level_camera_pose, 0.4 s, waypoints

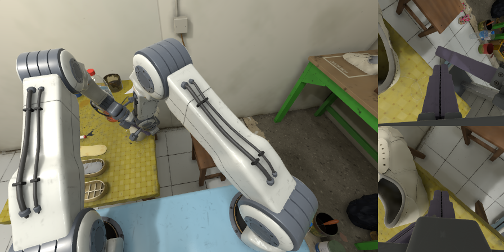R -170 652 486, -5 91 41, 65 34 -68, 0. L -198 642 468, 55 83 -3, 76 -52 -38, 0. Camera 744, 0 78 62, 100 0 0
R457663371495591541565534432000 L451660367555583497576448462000

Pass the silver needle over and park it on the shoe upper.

R458663371495591541565534432000 L451660367555583497576448462012
